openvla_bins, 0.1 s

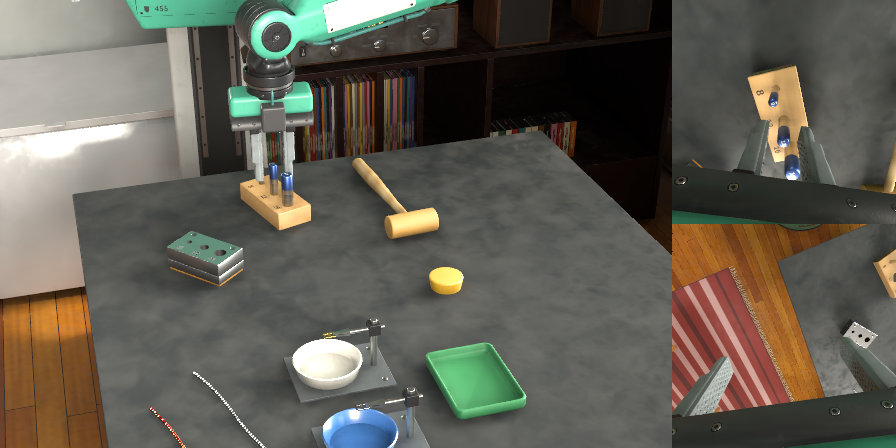R -388 -290 1403, 2 87 49, 100 -6 7, 110. L -87 -76 1569, 2 87 49, 99 -9 12, 30. Camera 764, -2 -87 -49

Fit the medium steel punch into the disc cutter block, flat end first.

128 128 128 128 128 128 255 128 128 128 128 128 128 0
